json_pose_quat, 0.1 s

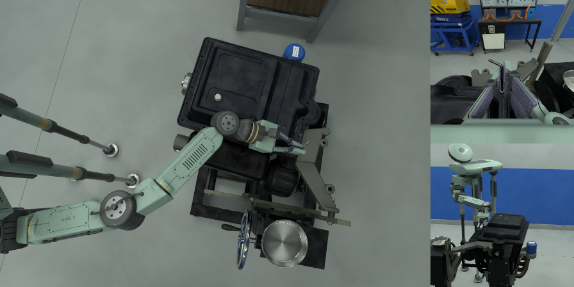R 507 833 1018, 72 62 -32, 65 -76 -1, 4. Camera 476 552 1885, -14 9 -99, 56 83 0
{"arm": {"position": [0.507, 0.833, 1.018], "rotation": [0.205, -0.764, -0.280, -0.544], "gripper": 0.004}}

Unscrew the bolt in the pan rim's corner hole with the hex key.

{"arm": {"position": [0.507, 0.833, 1.014], "rotation": [0.212, -0.761, -0.295, -0.538], "gripper": 0.000}}
